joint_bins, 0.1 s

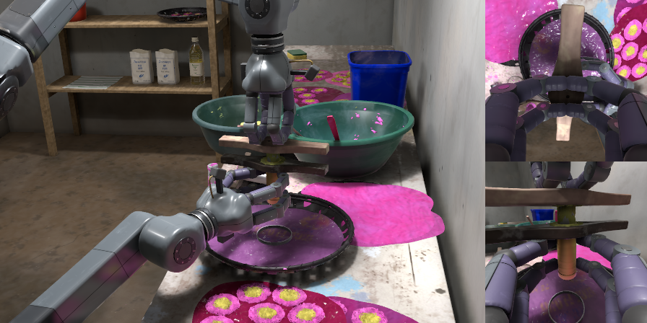R joints 14 0 -55 101 10 -15 90, 594 327 879, 53 84 6, 84 -54 2, 24, tips 21 -20 175, 22 23 175, -22 23 175, -22 -21 174. L joints -25 130 20 94 -54 77 -82, 596 332 960, 2 -2 -100, -14 -99 1, 0, tips 23 7 154, 22 -6 154, -22 -6 154, -22 7 155. Torso joints 482. Camera 749 -736 1380, -18 90 -39, 98 18 -4

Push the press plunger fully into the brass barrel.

127 129 127 129 125 128 125 16 128 128 128 128 128 128 128 128 128 128 128 128 137 119 124 135 123 125 129 0 128 131 130 128 124 130 128 124 130 128 132 130 128
